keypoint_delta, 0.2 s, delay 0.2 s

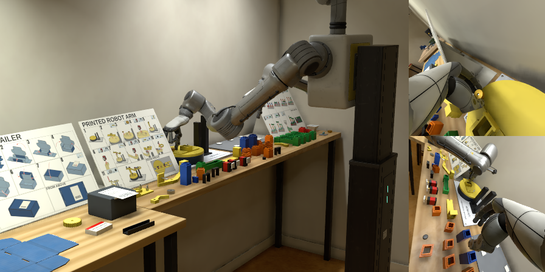R 228 413 2551, 0 100 0, -97 0 -22, 43, tips 14 21 134, 26 80 135, 7 80 135, -11 43 71. L -145 517 2327, 0 100 0, 81 0 59, 21, tips 15 -32 134, 26 -69 135, 7 -69 136, -11 -44 71. Base. Camera 604, 0 20 98, 100 0 0

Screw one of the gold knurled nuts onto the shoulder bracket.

R500500499505499502496499500t500500500i500500500m500501500r500500500 L500500499490500475508500524t501488497i499505499m500506497r500499497 B500500500
